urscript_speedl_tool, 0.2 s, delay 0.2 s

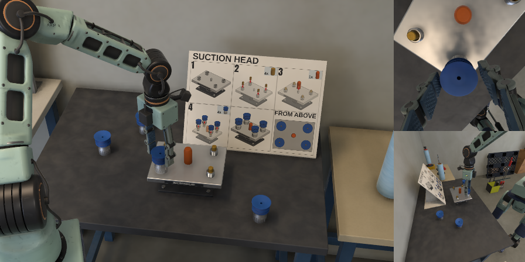R -99 966 1061, 0 100 0, 70 0 -72, 61. Base. Camera 1930, 0 64 77, 100 0 0

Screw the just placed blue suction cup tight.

speedl(in_tool([-0.002, 0.001, 0.001, -0.01, -0.01, -1.18]), a=5)
rq_move(143)
set_base([0.000, 0.000, 0.00])
